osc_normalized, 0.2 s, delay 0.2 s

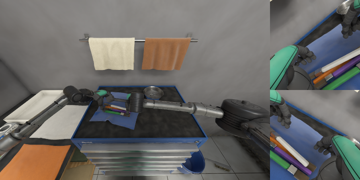R 466 41 164, 13 18 -97, 99 -4 13, 79, tips 15 0 124, 21 94 125, 4 94 125, -12 95 122, -28 95 107. L 499 172 158, 7 -22 -97, -94 32 -14, 80, tips 15 1 125, 21 -94 126, 4 -94 125, -12 -95 122, -28 -95 107. Base. Head 0 36. Camera 101 1 578, 79 0 -61, 0 -100 0

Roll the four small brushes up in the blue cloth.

[0.003, 0.002, -0.049, 0.000, 0.000, 0.000, -0.64, 0.000, 0.000, 0.000, 0.000, 0.000, 0.000, 0.000, 0.000, 0.000, 0.000, 0.000, 0.000, 0.000, 0.000, 0.000, 0.001, 0.003, -0.034, 0.000, 0.000, 0.000, -0.66, 0.000, 0.000, 0.000, 0.000, 0.000, 0.000, 0.000, 0.000, 0.000, 0.000, 0.000, 0.000, 0.000, 0.000, 0.000, 0.000, 0.000, 0.000, 0.000, 0.000]
